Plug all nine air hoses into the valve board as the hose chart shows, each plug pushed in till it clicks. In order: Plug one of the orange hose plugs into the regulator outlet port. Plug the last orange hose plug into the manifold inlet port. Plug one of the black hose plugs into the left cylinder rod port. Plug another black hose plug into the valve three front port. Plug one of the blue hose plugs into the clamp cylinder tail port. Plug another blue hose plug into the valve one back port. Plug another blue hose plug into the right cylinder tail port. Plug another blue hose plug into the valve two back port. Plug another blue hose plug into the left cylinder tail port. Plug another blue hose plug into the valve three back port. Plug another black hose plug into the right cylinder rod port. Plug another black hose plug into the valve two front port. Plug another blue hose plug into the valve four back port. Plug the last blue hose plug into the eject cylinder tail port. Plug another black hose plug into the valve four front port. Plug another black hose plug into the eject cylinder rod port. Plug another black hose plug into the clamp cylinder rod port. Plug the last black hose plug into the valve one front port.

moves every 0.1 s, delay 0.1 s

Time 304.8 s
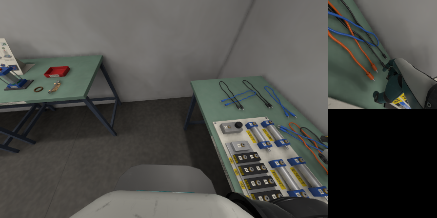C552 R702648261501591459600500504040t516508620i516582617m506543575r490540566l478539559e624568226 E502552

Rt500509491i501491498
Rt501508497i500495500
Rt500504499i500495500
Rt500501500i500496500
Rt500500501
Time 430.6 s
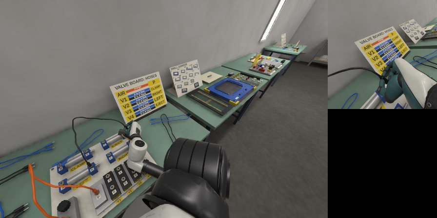C540 R443629353421544542541487590001t517535605i519557608m507545562r490543556l478542551e539633276 E436540

R509500492496503510500t502507497i502490493
R504500496498501505500
Ri499490493m500500501l500499501
hold
hold
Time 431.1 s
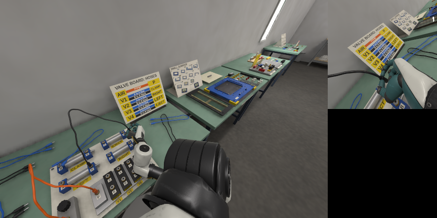C540 R448629350417535543546500589002t517534606i521557608m507545562r490543555l478542550e545631273 E436540

hold
hold
R498499499
R497500499
hold
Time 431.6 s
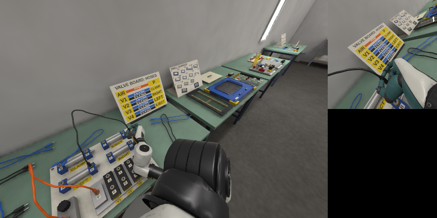C540 R447629350417535543546500589002t518534606i519557607m507545563r490543555l478542551e545631273 E436540

hold
hold
hold
B500503497
B499510492
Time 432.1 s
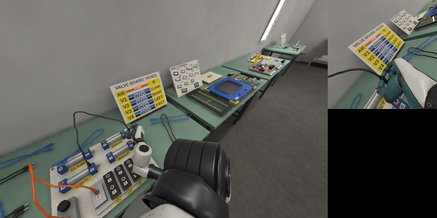C540 R447630350417535543546500589002t518534606i519557607m507545563r490543555l478542551e544631273 E436540

R498498498t502509496i501491495 B498519485
B497528478
B496536471
B496543466
B495549461
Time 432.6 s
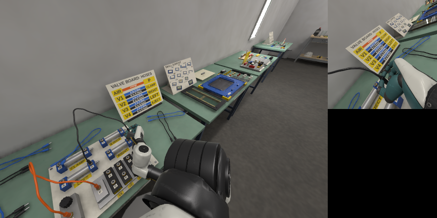C541 R447630349417535543546500589002t518534606i519557607m507545563r490543555l478542551e543631270 E436540

B495553457
B495555456
B495557455
B495556456
B496553458
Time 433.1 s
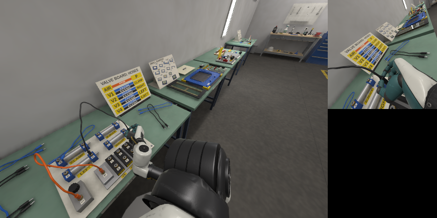C540 R447630350417535543545500589002t518534606i519557607m507545563r490543555l478542551e543631272 E436540

B496549461
B496543466
B496536471
B497528477
B498519485
